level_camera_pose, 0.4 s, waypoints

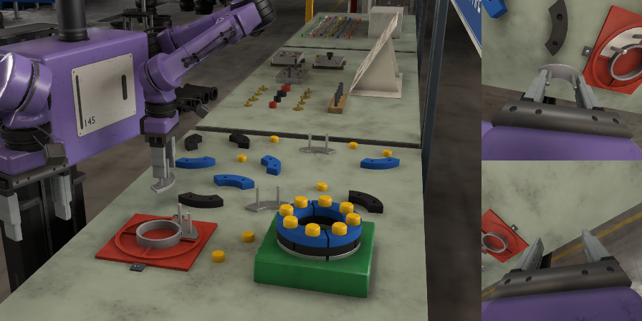R -307 413 817, 0 100 0, -62 0 -79, 76. L -172 499 1247, 0 100 0, -19 0 -98, 55. Base. Camera 595, 0 36 93, 100 0 0
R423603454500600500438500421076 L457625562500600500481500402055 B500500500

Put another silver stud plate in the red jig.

L462617531500600500437500422045
